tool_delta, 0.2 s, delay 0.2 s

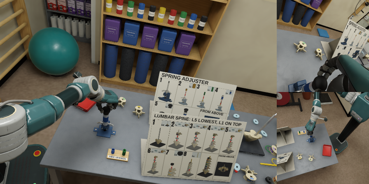R -40 667 587, 1 100 -1, 75 0 66, 27, tips 14 26 124, 26 67 125, 6 68 125, -10 43 56, -22 42 51. Base. Camera 846, 11 67 73, 99 -16 0

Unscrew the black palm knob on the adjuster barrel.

R502500497499502496485t501523493i497488497m500487496r500500500l500500500 B500500500
